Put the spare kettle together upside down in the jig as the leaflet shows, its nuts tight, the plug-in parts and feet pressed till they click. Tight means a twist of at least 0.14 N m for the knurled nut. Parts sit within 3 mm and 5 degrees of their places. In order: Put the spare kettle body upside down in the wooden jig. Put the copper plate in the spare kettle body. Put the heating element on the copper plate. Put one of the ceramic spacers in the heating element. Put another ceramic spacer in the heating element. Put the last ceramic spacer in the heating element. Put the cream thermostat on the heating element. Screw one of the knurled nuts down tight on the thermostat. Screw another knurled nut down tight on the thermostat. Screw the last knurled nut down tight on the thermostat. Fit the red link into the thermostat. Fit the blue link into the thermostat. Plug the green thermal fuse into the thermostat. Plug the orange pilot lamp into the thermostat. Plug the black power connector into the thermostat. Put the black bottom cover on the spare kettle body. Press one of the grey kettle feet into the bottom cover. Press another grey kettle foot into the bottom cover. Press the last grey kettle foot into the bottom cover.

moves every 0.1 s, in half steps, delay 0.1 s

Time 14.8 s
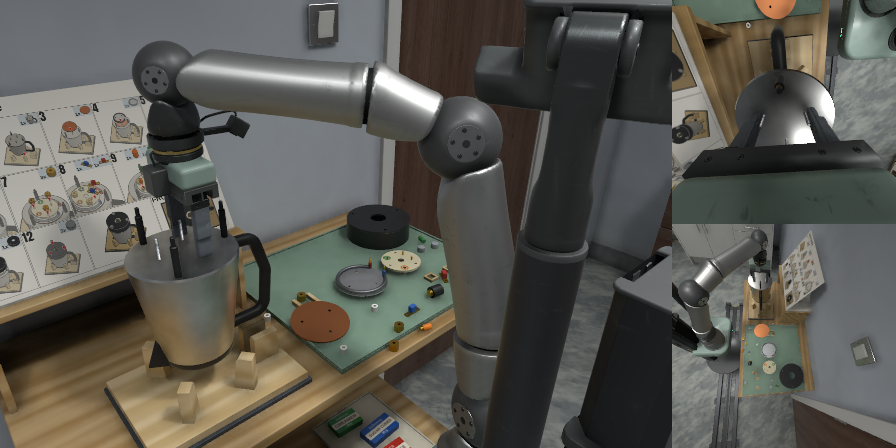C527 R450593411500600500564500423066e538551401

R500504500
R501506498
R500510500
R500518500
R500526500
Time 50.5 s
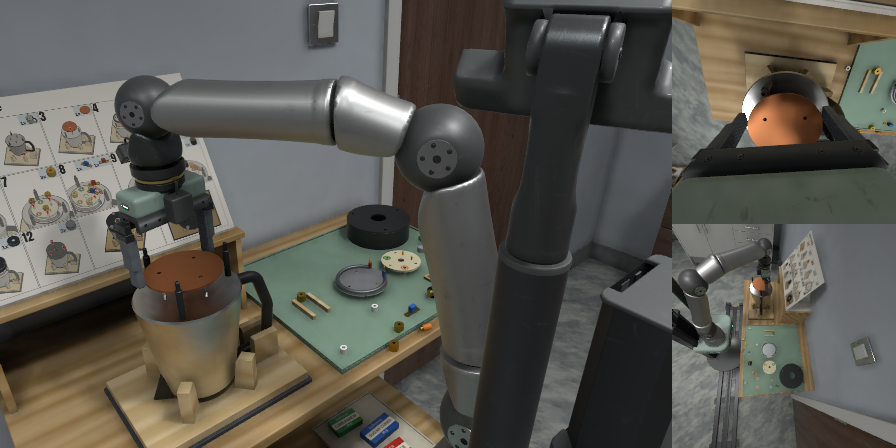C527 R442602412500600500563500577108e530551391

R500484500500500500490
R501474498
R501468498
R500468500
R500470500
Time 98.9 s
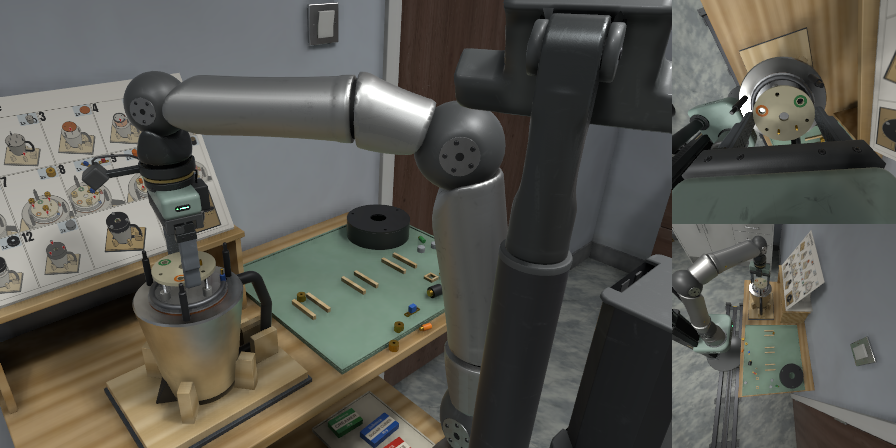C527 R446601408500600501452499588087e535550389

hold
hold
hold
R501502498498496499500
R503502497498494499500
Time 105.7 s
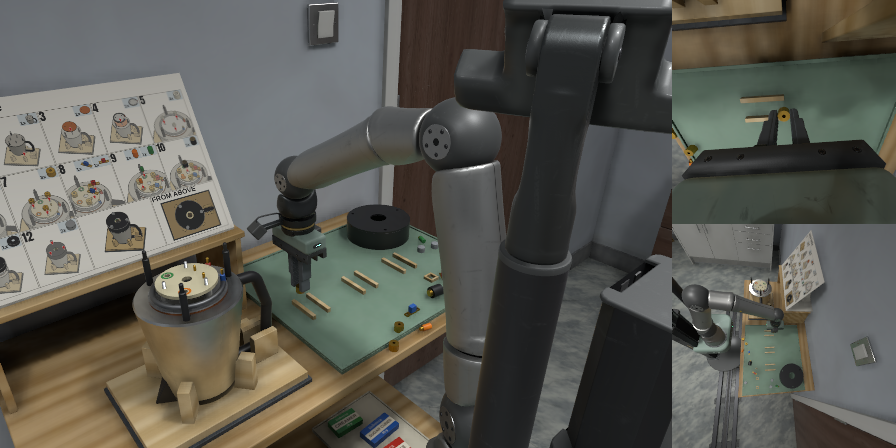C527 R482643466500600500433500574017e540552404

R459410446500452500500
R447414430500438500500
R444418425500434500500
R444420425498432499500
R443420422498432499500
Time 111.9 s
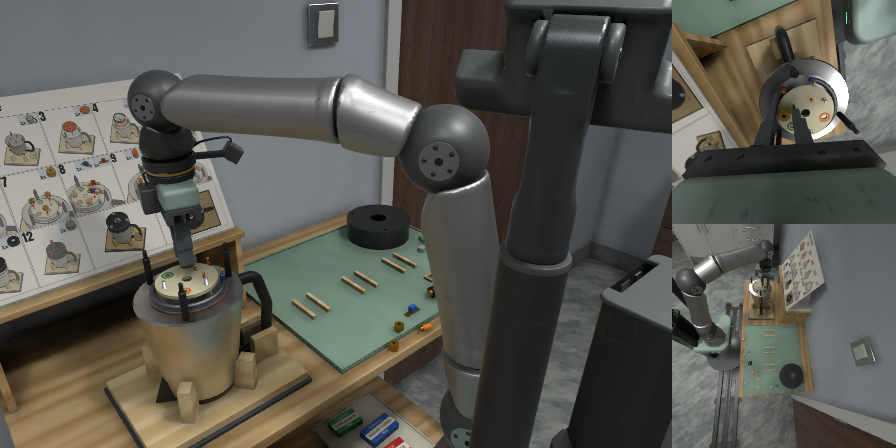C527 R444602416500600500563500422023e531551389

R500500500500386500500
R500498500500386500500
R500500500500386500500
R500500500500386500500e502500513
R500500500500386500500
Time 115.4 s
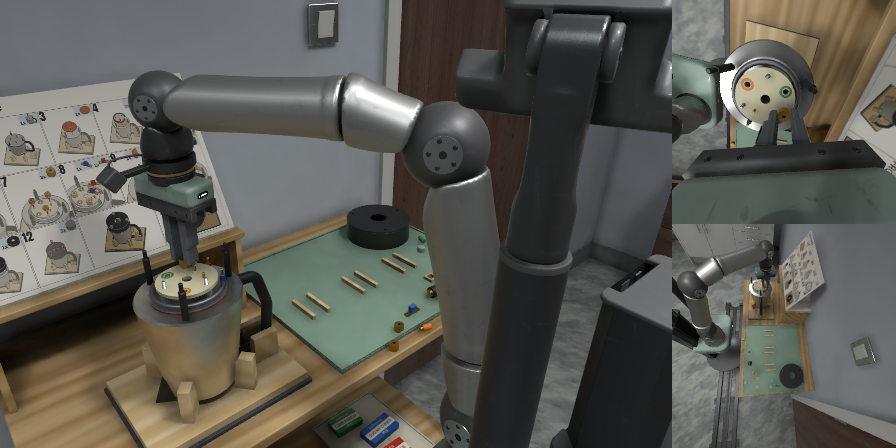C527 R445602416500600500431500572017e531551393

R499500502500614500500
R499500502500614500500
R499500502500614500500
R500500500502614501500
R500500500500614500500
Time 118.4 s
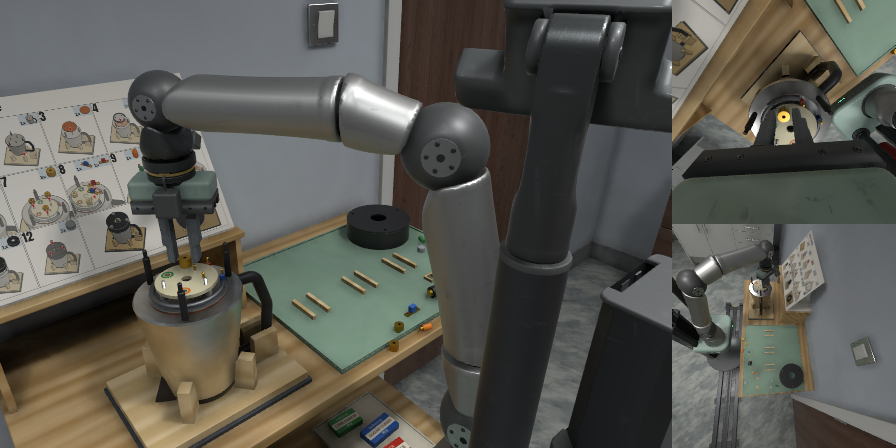C527 R444602416500600500598500521023e531551391

R500500500498386499500
R500500500500386500500
R501500498500386500500
R500498500500386500500
R499500502500386500500
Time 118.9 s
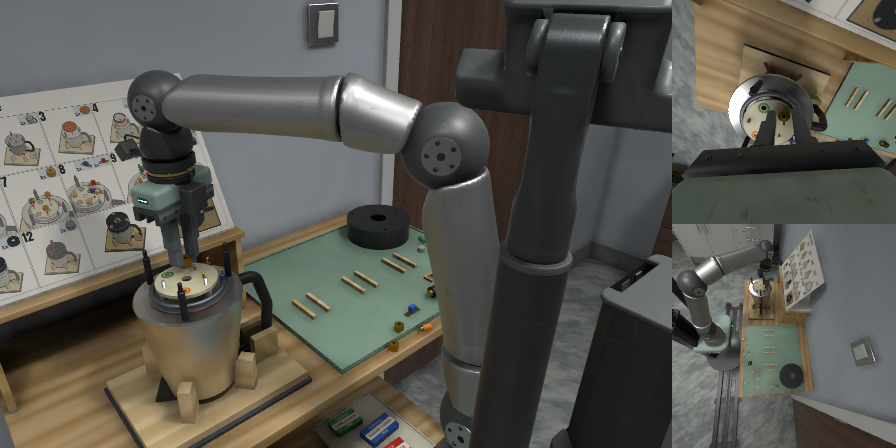C527 R445602416500600500525500597023e531551392

R500500500500386500500
R500500500500386500500
R500500500500386500500
R500500500500386500500
R501500498500386500500
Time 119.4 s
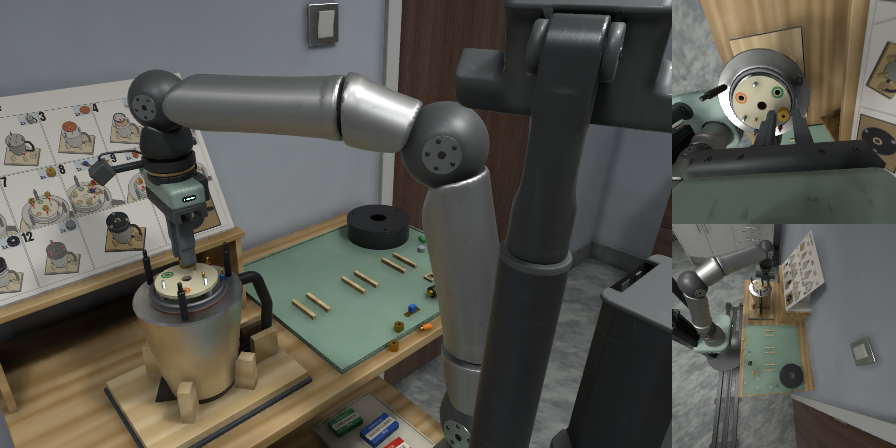C527 R444602416500600500425500566023e532551393

R500500500500386500500
R500500500500386500500
R500502500500386500500
R500502500500386500500
R500500500500386500500
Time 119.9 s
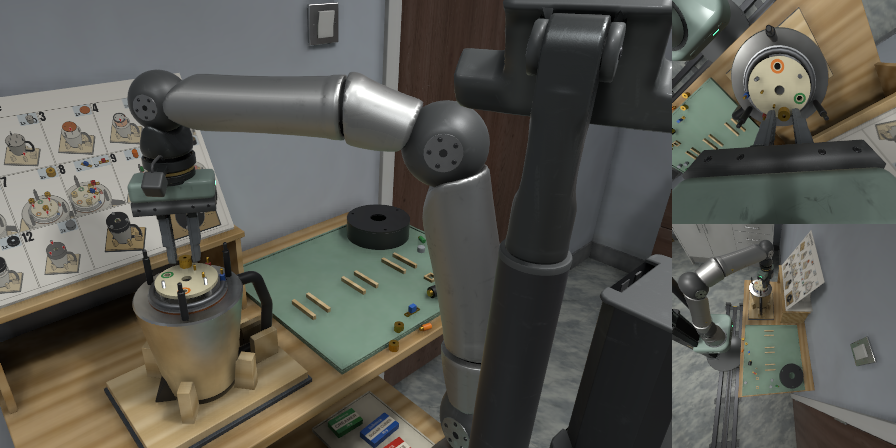C527 R445602416500600500407500463023e532551395

R500500500500394500500e503502515
R500500500500436500500
R500500503500480500500
hold
hold
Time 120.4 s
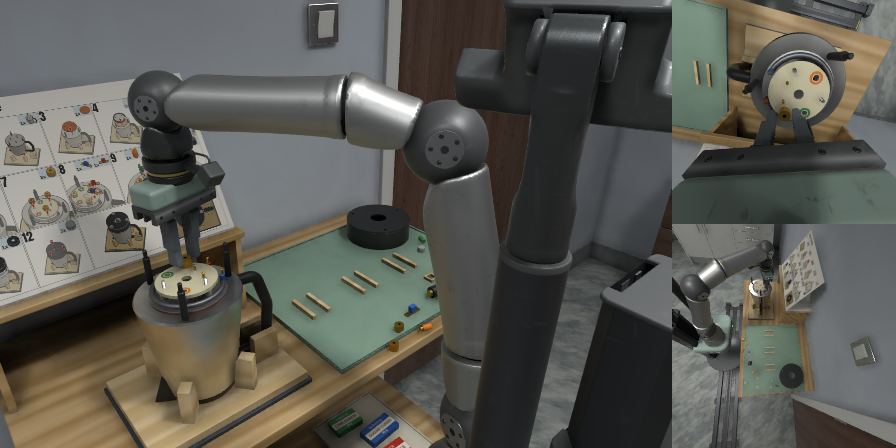C527 R444602416500600500446500416023e532551397

R500500500500548500477
R500502500500598500500
R500502500500614500500
R500500500500614500500
R500502500500614500500
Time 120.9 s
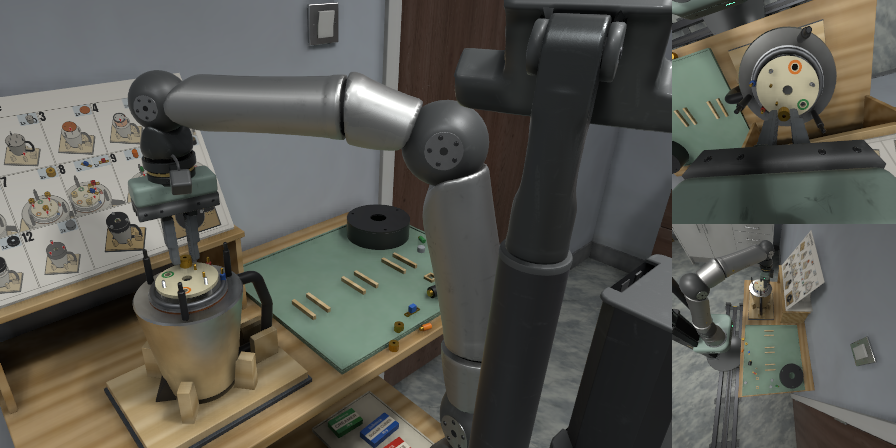C527 R444602416500600500404500471017e532551395

R500502500500614500500
R500500500500614500500
R500500500500614500500
R500500500500614500500
R500500500500614500500
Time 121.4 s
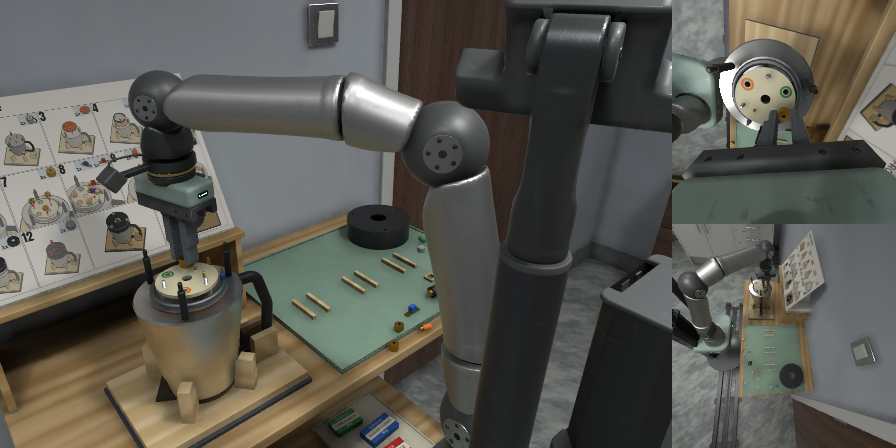C527 R445602416500600500431500572017e532551393

R500500500500614500500
R499500502500614500500
R499500502500614500500
R499502502500614500500
R500502500500614500500
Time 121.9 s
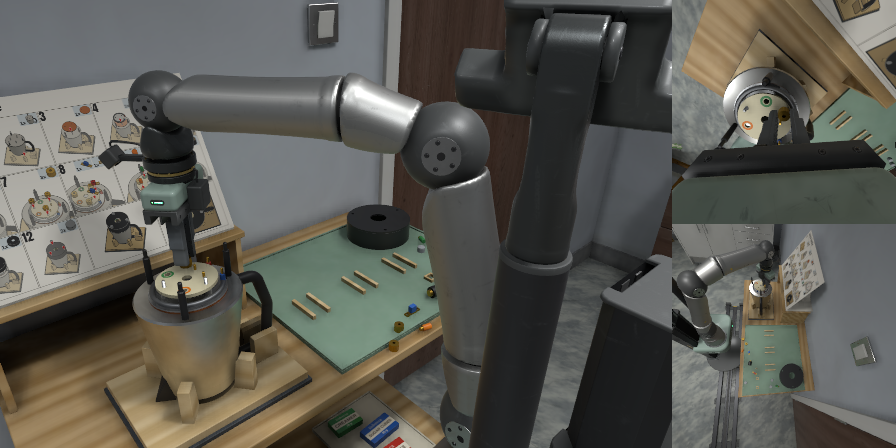C527 R445602416500600500533500594017e531551392

R499500502500614500500
R499500502501614498500
R499502502500614500500
R500502500500614500500
R500502500500614500500
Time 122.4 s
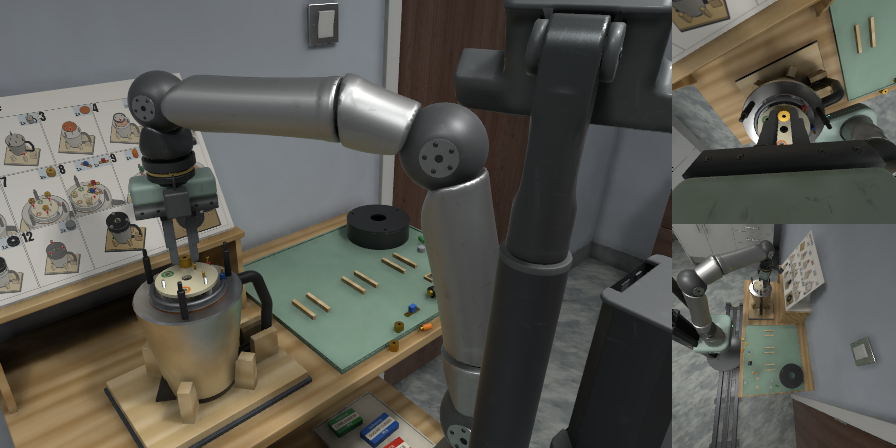C527 R445602416500600500600500503017e531551391

R499502502500614500500
R500500503501616498500
R500500503501616498500
R500502500500614500500
R500502500500614500500
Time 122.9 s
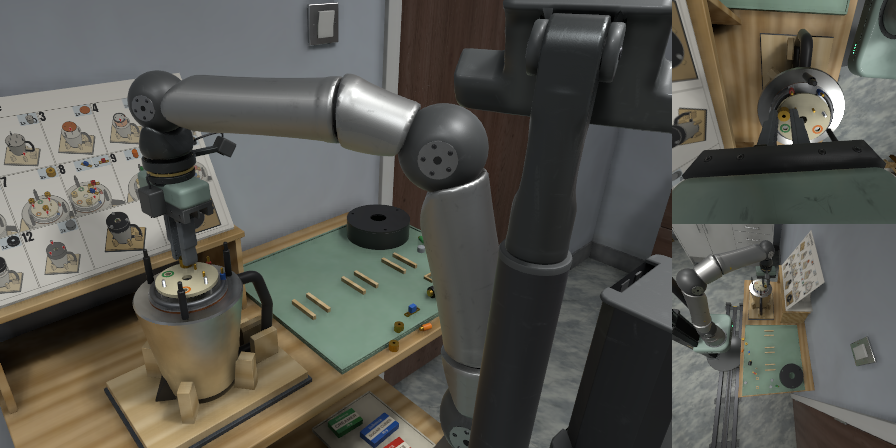C527 R444602416500600500557500418017e530551390

R500500500500606500500
R502500501500564500500
R500500500501522498500
hold
R502500501500500500500
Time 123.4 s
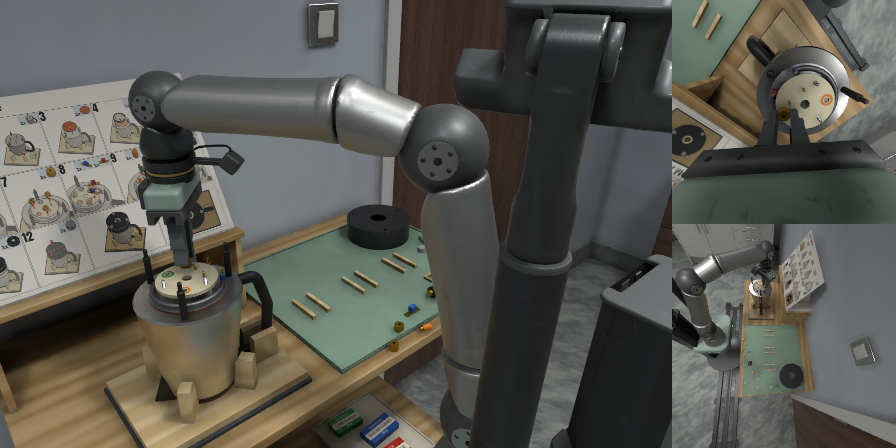C527 R444602416501600500498500400017e530551389

hold
R500500500500492500510
R500500500500450500506
R500500500500406500500
R500500500500390500500
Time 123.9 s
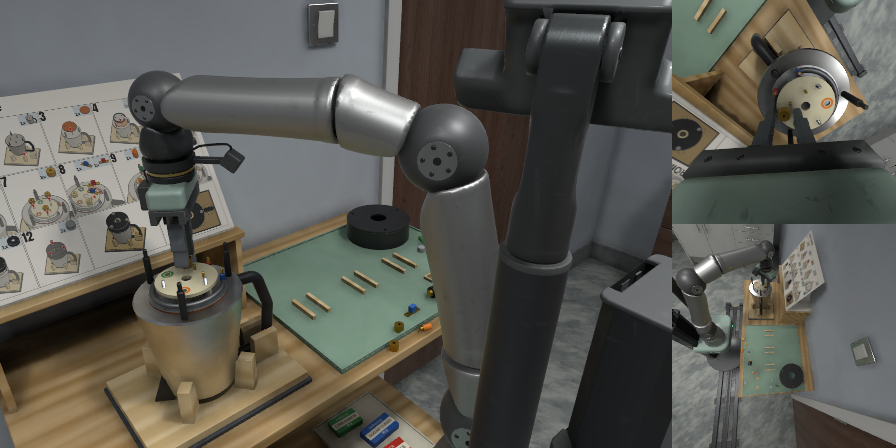C527 R445602417500600500524500403023e530551389

R500500500500388500500
R500498500500386500500
R498498499500384500500
R500500500500386500500
R500502500500386500500
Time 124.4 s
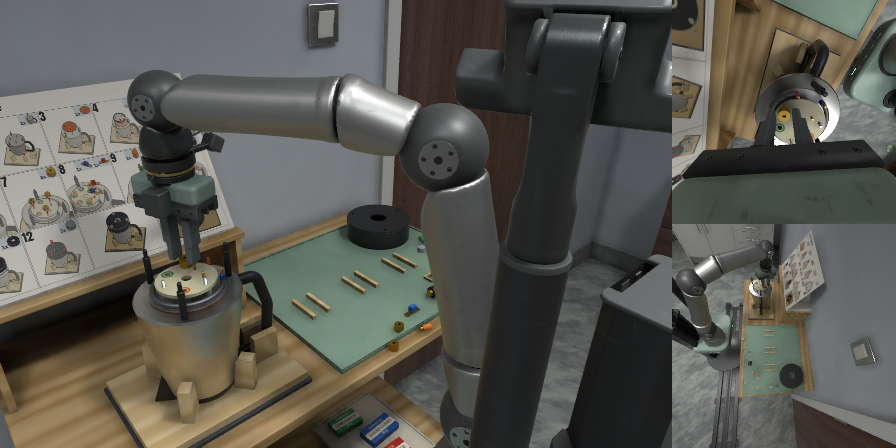C527 R444602416500600500597500477023e531551390

R500500500500386500500
R500500500498386499500
R500500500498386499500e502502513
R500500500500386500500
R502500501500386500500
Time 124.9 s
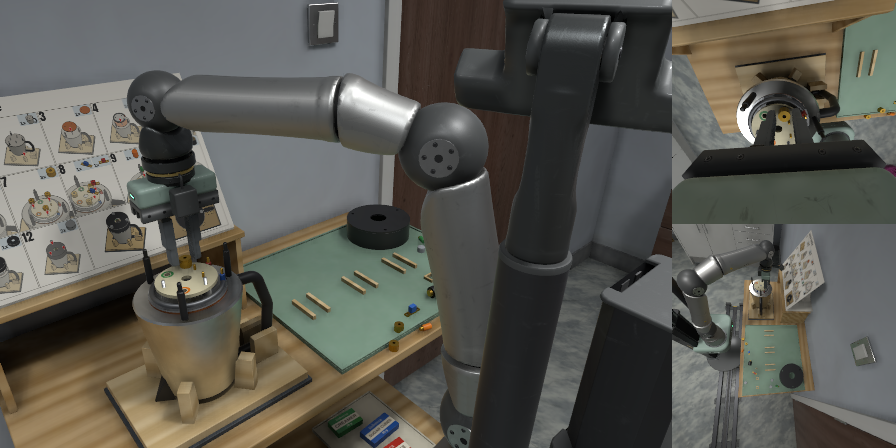C527 R444602417500600500564500577023e531551392

R501500498500386500500
R500500500500386500500
R500498500500386500500
R500500500500386500500
R500500500500386500500
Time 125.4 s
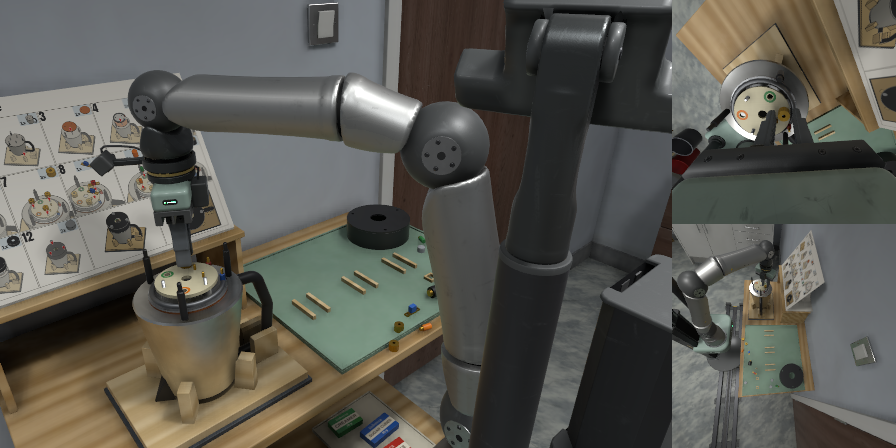C527 R445602416500600500461500592023e531551393

R500500500500386500500
R500500500500386500500
R500500500500386500500
R500500500500386500500
R500502500500386500500
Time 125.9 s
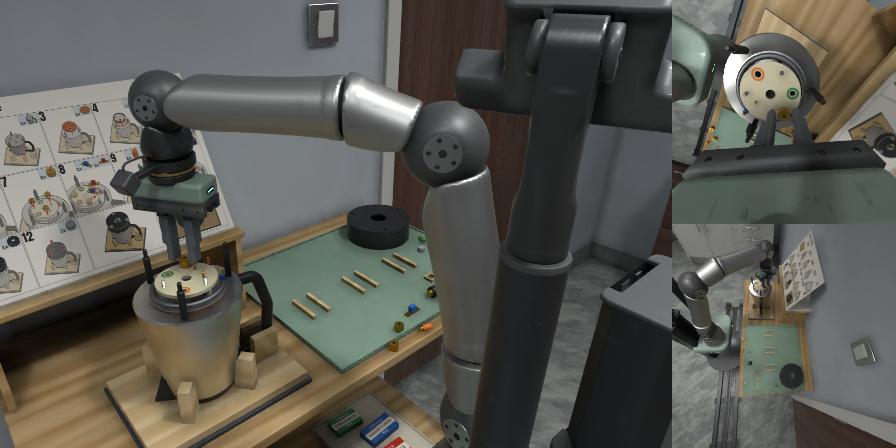C527 R445602416500600500400500507023e532551394

R500502500500386500500
R500500500500386500500
R500500500500394500500
R500500500500436500500
R500500500500480500500
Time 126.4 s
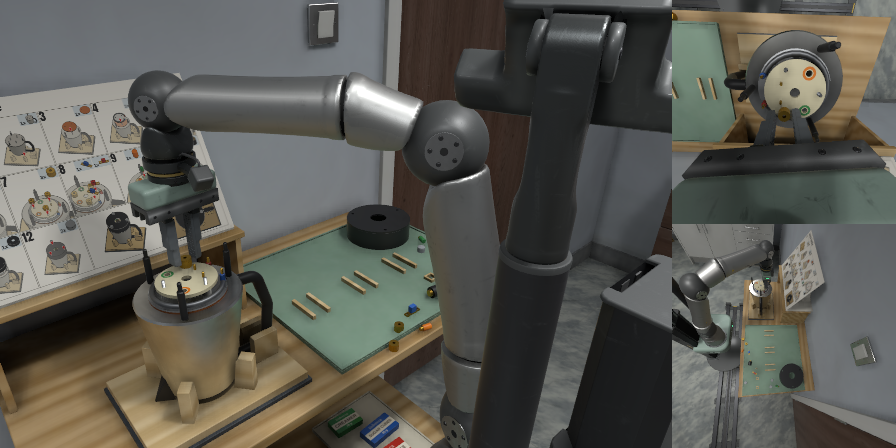C527 R445602417500600500444500417023e532551396

hold
R500500500500500500500
hold
R500500500500508500477
R500500500500550500500
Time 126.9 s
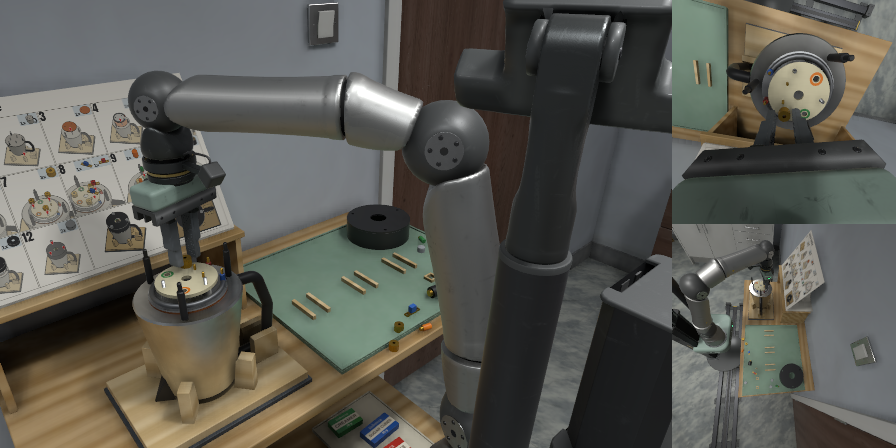C527 R445602416500600500439500421017e532551396

R500500500500592500500
R500500500500610500500
R500500500500614500500
R500500500500614500500
R500500500500614500500
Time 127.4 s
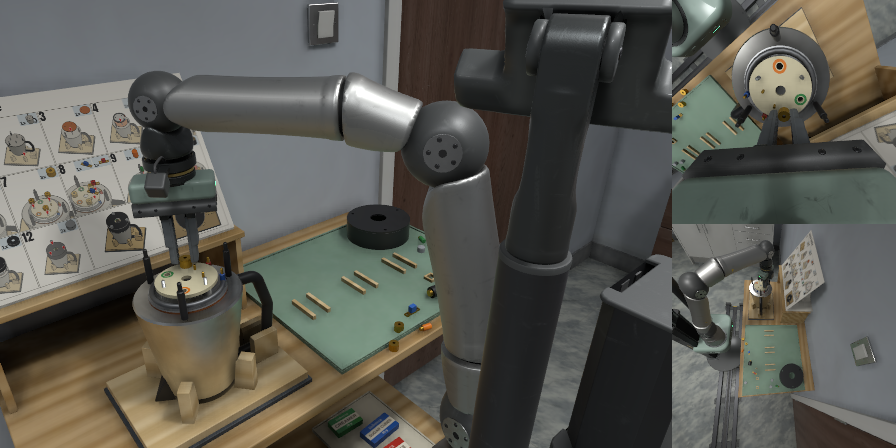C527 R445602416500600500400500503017e532551394

R500500500500614500500
R500500500500614500500
R500500500500614500500
R500500500500614500500
R500500500500614500500
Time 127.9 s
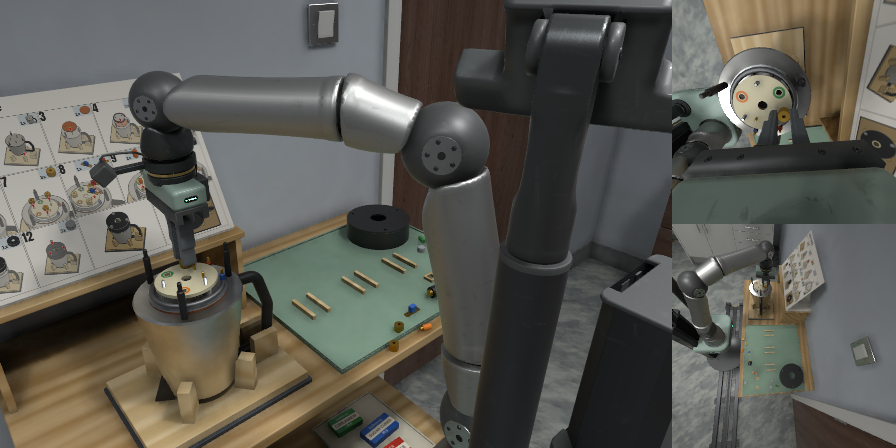C527 R445602416500600500458500591017e531551392

R500500500500614500500
R500500500500614500500
R500500500500614500500
R500500500500614500500
R500500500500614500500
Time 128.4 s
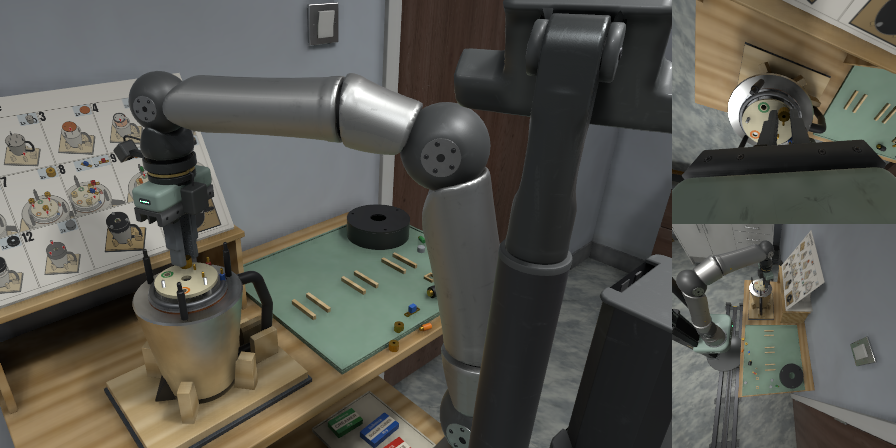C527 R445602416500600500562500579017e531551391

R500500500500614500500
R500500500500614500500
R500500500500614500500
R500500500500614500500
R500500500500614500500
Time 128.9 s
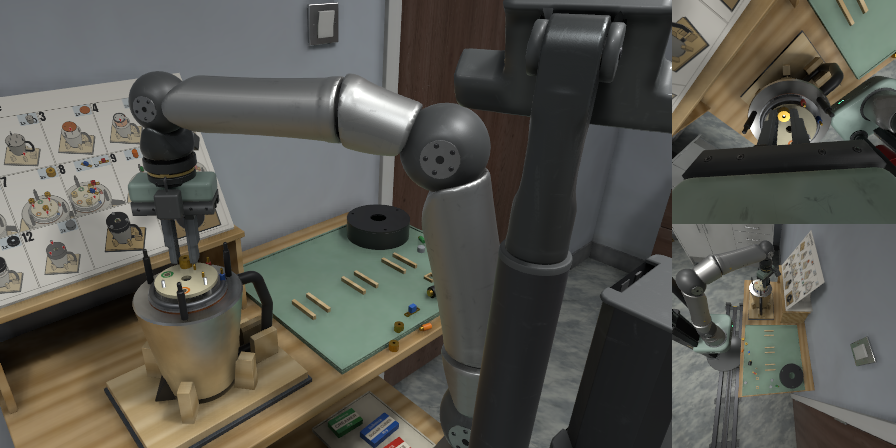C527 R445602416500600500598500481017e531551390

R500500500500614500500
R500500500500614500500
R500500500500616500500
R500500500500616500500
R500500500500606500500
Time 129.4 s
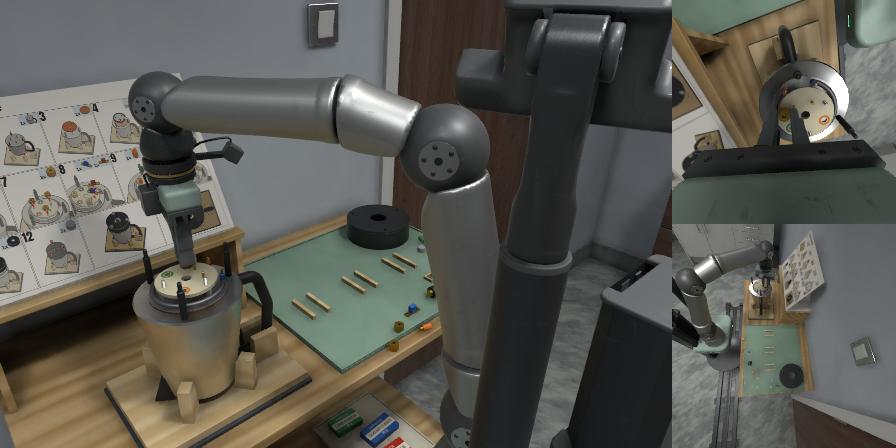C527 R445602416500600500527500404017e530550389

R500500500500564500500
R500500500500522500500
hold
hold
R500500500500450500510
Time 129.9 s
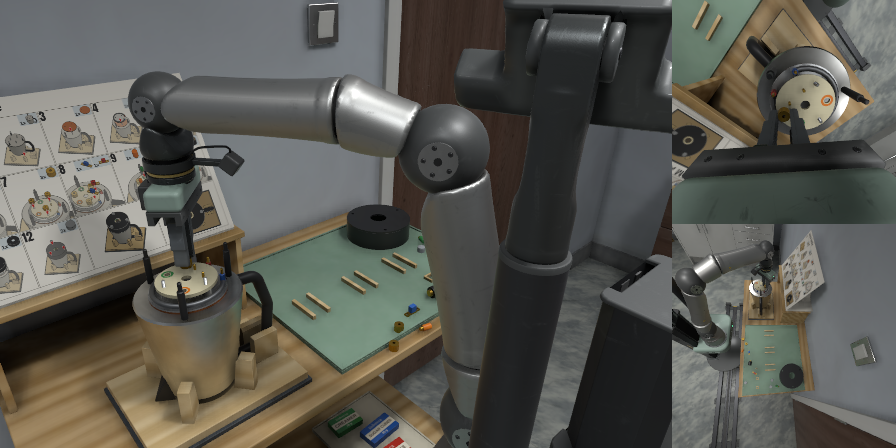C527 R445602416500600500498500400017e530550389

R500500500500402500506
R500500500500388500500
R500498500500386500500
R500498500498386499500
R500500500498386499500e501502511
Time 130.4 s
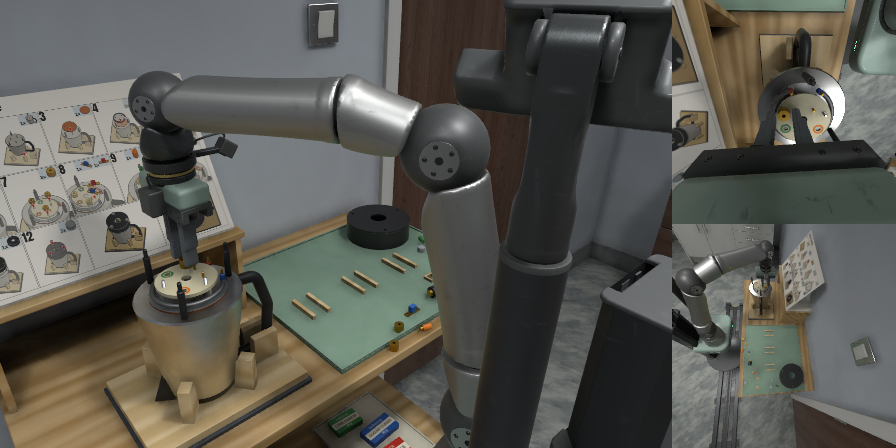C527 R445602416500600500585500447023e530551389

R499502502500386500500
R502500501500386500500
R500500500500386500500
R500500500500386500500
R500500500500386500500
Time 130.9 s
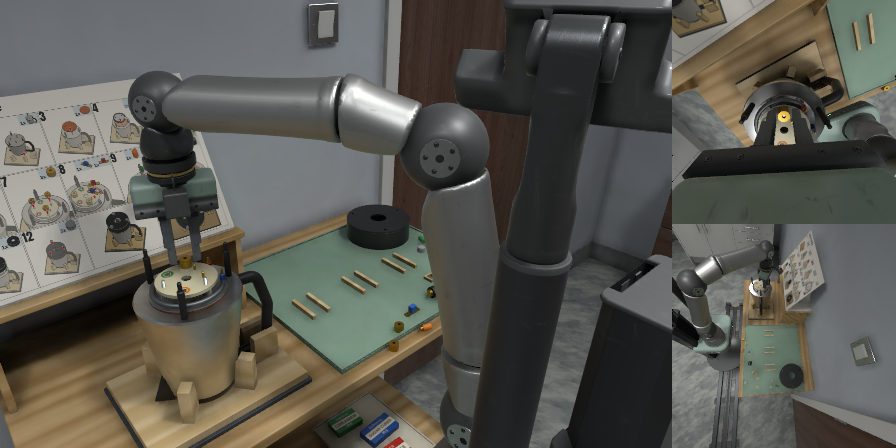C527 R445602417500600500580500560023e531551391

R500500500500386500500
R500500500500386500500
R500500500500386500500
R500500500500386500500
R500500500500386500500
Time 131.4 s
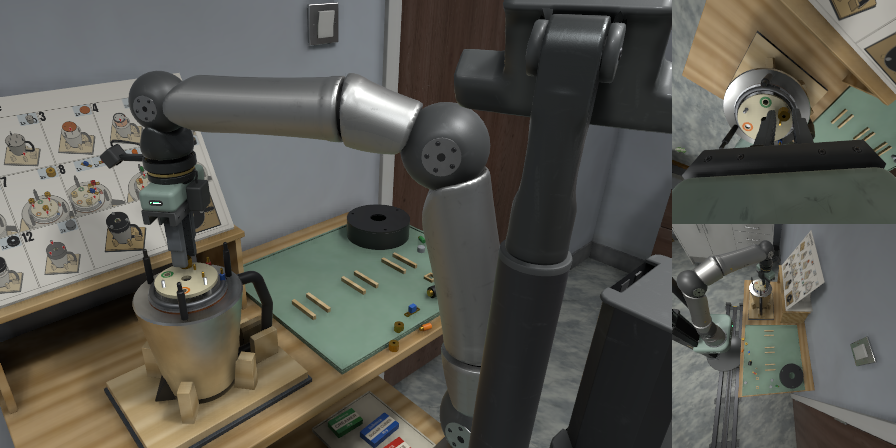C527 R444602417500600500493500600023e531551392

R500500500500386500500
R500500500500386500500
R500500500500386500500
R500500500500386500500
R500500500500386500500
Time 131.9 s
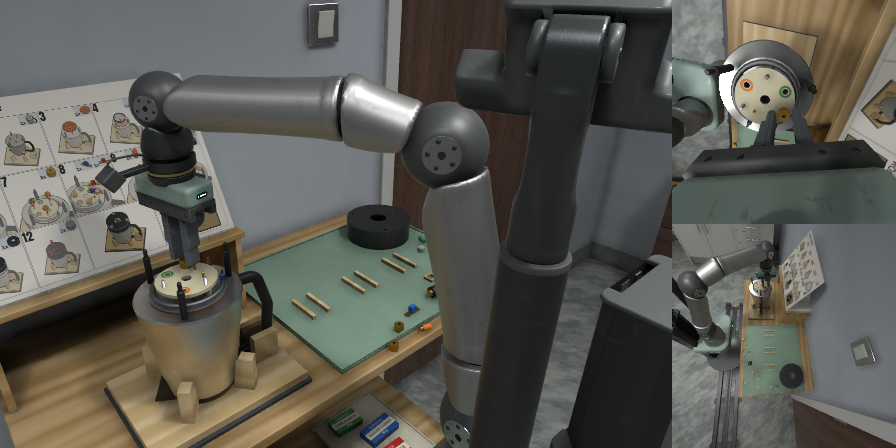C527 R444602417500600500408500539023e531551393

R500500500500386500500e502502513
R500500500500386500500
R500500500500386500500
R500500497500386500500
R500502500500394500500
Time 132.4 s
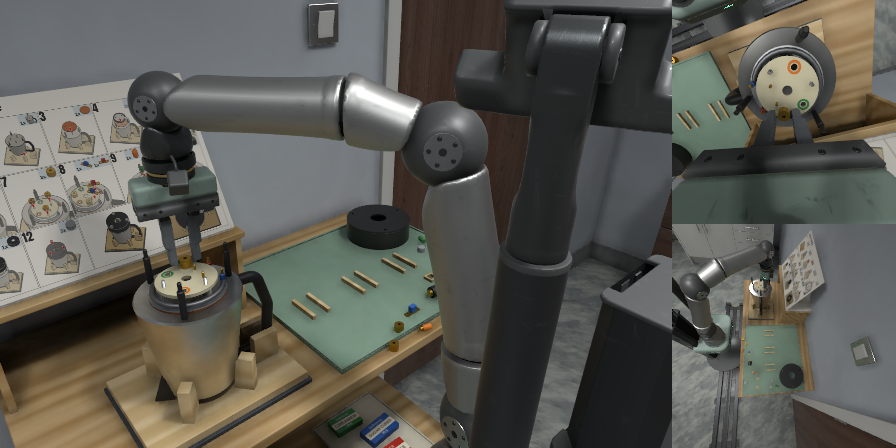C527 R444602416500600500424500435023e532551396

R502502501500434500500
R500500500
hold
R500500500500500500500
hold
hold
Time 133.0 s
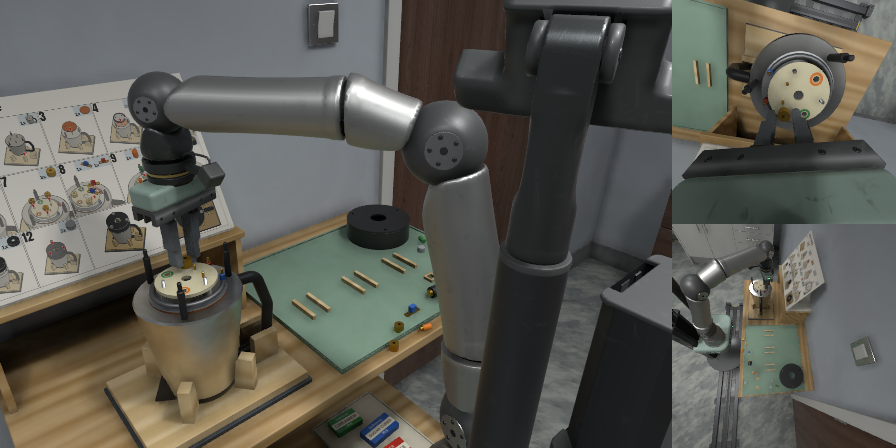C527 R445602416500600500446500416023e532551397

R500500500500548500477
R500500500500596500500
R500500500500610500500
R500500500500610500500
R500500500500610500500
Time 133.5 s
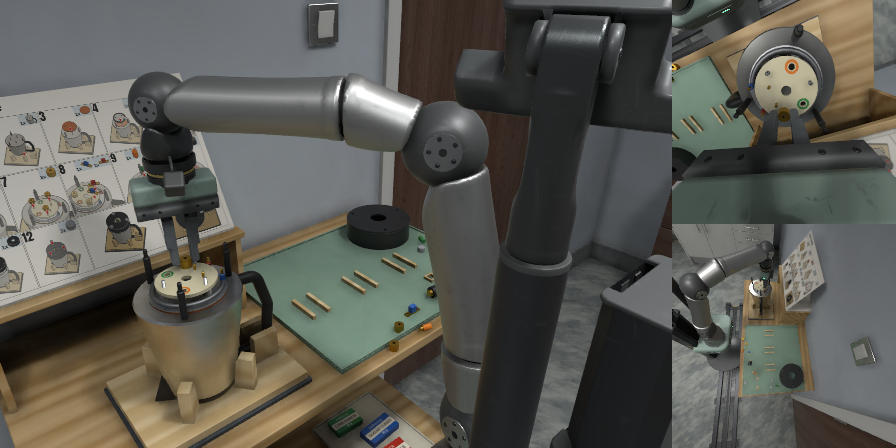C527 R445602416500600500401500490017e532551395

R500500500500610500500
R500500500500612500500
R500500500500612500500
R500500500500610500500
R500500500501610498500
